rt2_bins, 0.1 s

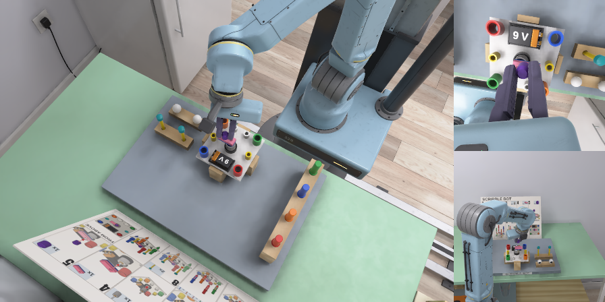R 415 -160 171, 37 12 -92, 35 -94 2, 15. Camera 713 26 852, -35 -20 -91, -51 86 1

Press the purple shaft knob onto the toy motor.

0 126 130 127 128 128 128 255
